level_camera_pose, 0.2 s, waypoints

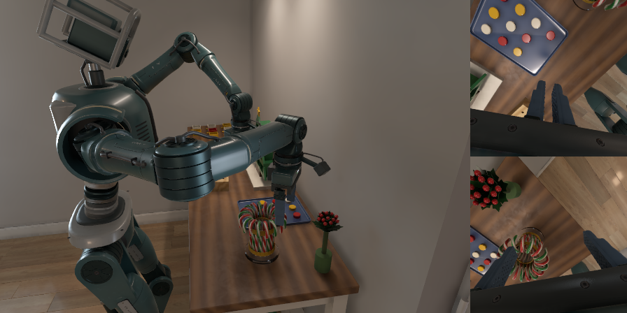R 116 428 649, 0 100 0, -39 0 -92, 102. L 11 448 986, -1 100 0, -84 -1 -55, 12. Base. Camera 679, -1 40 92, 100 3 0
R529607412500600500461500408102 L503612496499600500416499445012 B500500500

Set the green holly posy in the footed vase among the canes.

R544606419501600501470501405102 L491612509498600500412498453012
